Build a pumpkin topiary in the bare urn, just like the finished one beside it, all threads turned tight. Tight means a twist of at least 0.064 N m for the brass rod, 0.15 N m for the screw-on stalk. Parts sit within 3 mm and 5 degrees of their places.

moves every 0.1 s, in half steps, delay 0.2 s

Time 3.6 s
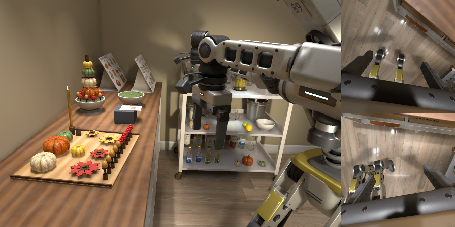C520 R527567485500600500466500594110e566542538 L525568391500600500466500594110e572516336

hold
R500494500e500494500 L500494500
R500482500e500482500 L500482500e500482500
R500466500e498468499 L500466500e500466500
R500454500e495462497 L500454500e500456500
R500446500e491462495 L500446500e502452501
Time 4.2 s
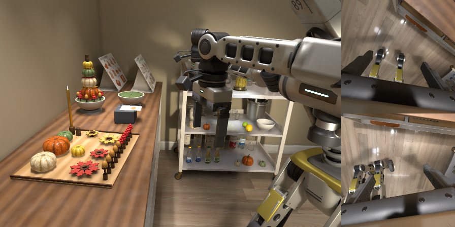C520 R527563485500600500466500594110e565539538 L525564391500600500466500594110e572512336

R500452500e495462497 L500452500e502456501
R500460500e498462499 L500458500e500460500
R500462500e500460500 L500462500e500460500
R500468500e507454504 L500470500e498464499
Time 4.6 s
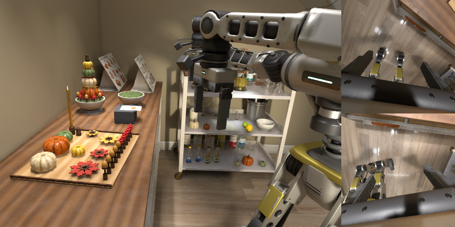C520 R527552485500600500466500594110e564530537 L525553391500600500466500594110e572502336

R500482500e511460504 L500484500e498476499
hold
hold
hold
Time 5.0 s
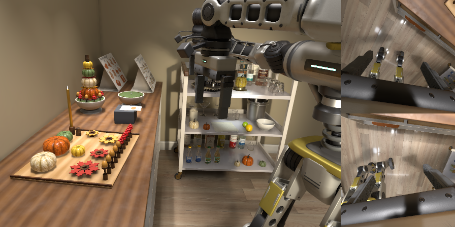C520 R527548485500600500466500594110e566523538 L525549391500600500466500594110e572497336

hold
hold
B500500498
B500500494
B500500488
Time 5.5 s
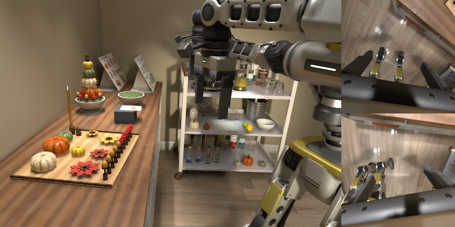C520 R527548485500600500466500594110e566523538 L525549391500600500466500594110e572497336

R500500500 B500500482
B500500476
B500500470
L501500503 B500500465
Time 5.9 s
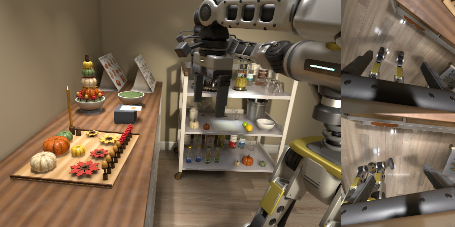C520 R530548489500600500470500595110e572523541 L523549395500600500470500595110e567497339

R501500503 B500500460
B500500455
B500500450
B500500445
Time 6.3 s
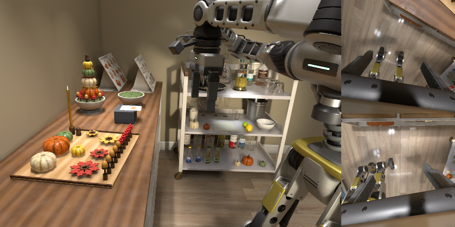C520 R538548500500600500481500598110e587523547 L521549407500600500481500598110e557497347

B500500441
R502500501 B500500437
B500500433
B500500430
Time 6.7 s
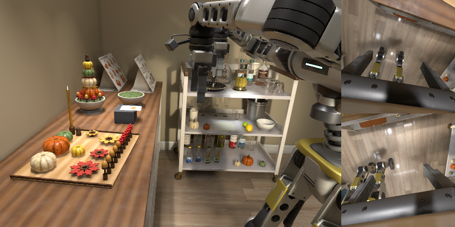C520 R553548514500600500498500600110e611522552 L520549426500600500498500600110e545497361

B500500427
B500500424
B500500422
B500500420
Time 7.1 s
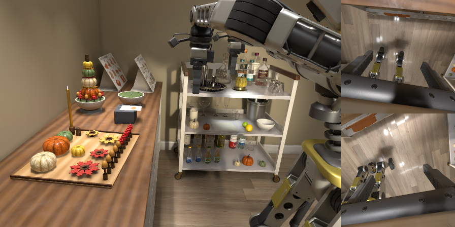C520 R575548529500600500520500598110e640522553 L523549450500600500520500598110e534497381

B500500418
L501500503 B500500417
B500500416
L500500500 B500500416
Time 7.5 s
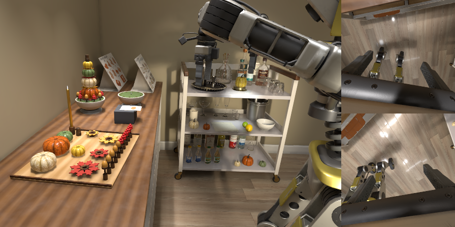C520 R603548538500600500544500590110e672522546 L533549475500600500544500590110e526497406

B500500416
B500500417
B500500417
B500500418
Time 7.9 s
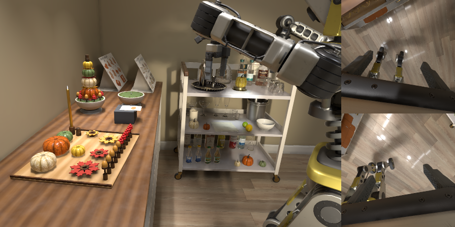C520 R634548541500600500566500575110e703522530 L550549497500600500565500576110e526497433

B500500420
B500500423
B500500425
B500500428
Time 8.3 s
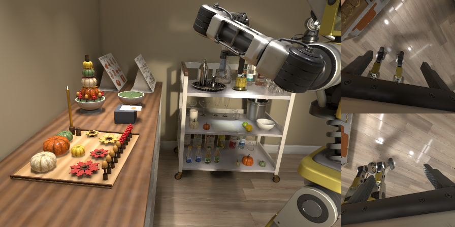C520 R663548536500600500582500557110e727522508 L571549514500600500582500557110e531497458

B500500431
B500500434
B500500438
B500500442
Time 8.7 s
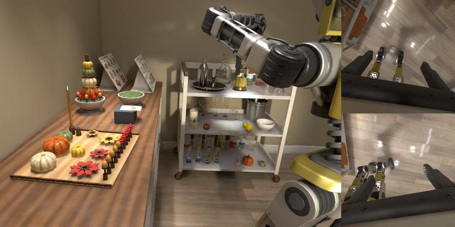C520 R687548525500600500593500537110e743522485 L593549524500600500593500538110e541497477

L498500499 B500500446
B500500451
B500500456
B500500461
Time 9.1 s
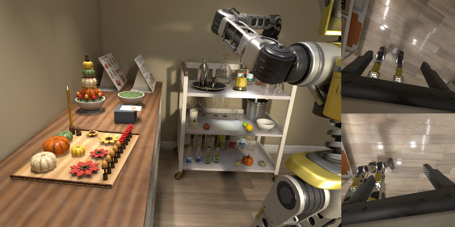C520 R704548513500600500598500521110e752522465 L611549529500600500598500521110e552497491

R499500502 B500500467
B500500472
B500500478
B500500483
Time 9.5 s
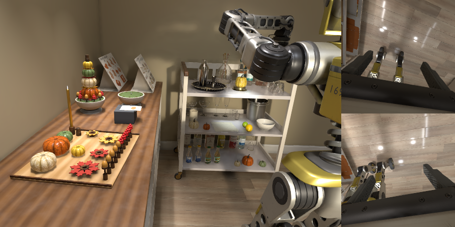C520 R714548504500600500600500509110e755523452 L623549530500600500600500509110e559497499

R497500501 L497500501 B500500489
B500500495
B502500500
B507500505
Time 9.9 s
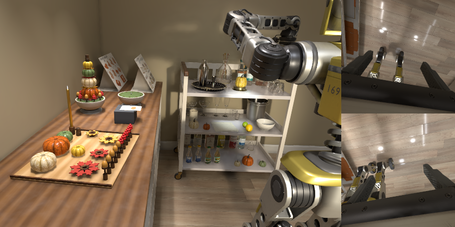C520 R717548500500600500600500505110e756523448 L628549530500600500600500505110e562497501

L500500500 B514500509
B521500513
B528500517
B534501521
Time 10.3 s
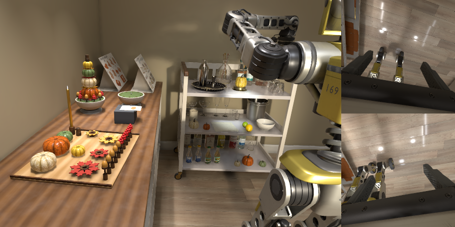C520 R715548506500600500600500507110e755523456 L626549534500600500600500507110e559497505

B539501524
B544501528
R499500502 L499500502 B550501531
B555502534
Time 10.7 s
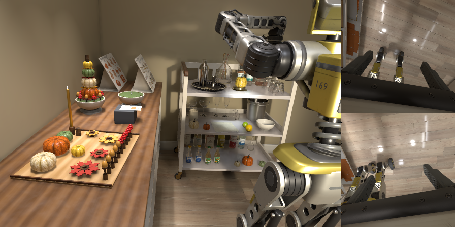C520 R708548527500600500599500513110e751523483 L617549549500600500599500513110e552497517

B558502536
B562502539
R500500500 B565503541
B567503542
